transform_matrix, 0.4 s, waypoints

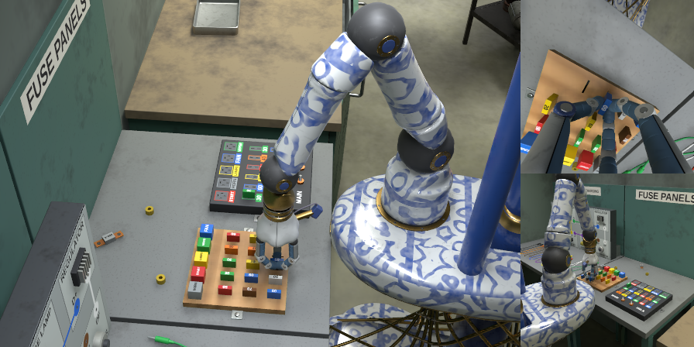R 330 168 44, -1 1 -100, -12 99 1, 3, tips 0 -13 146, 6 5 144, -4 5 145. Base. Camera 181 1155 1212, 14 -72 -68, -98 -20 1
matrix: -0.993 -0.121 -0.009 0.330 -0.121 0.993 0.010 0.168 0.008 0.011 -1.000 0.044; gripper: 0.003; thumb: 0.000 -0.013 0.146; index: 0.006 0.005 0.144; middle: -0.004 0.005 0.145
base: 0.000 0.000 0.000

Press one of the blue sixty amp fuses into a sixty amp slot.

matrix: -0.993 -0.121 -0.009 0.343 -0.121 0.993 0.010 0.150 0.008 0.011 -1.000 0.094; gripper: 0.045; thumb: 0.000 0.022 0.119; index: -0.029 -0.017 0.104; middle: 0.032 -0.018 0.102
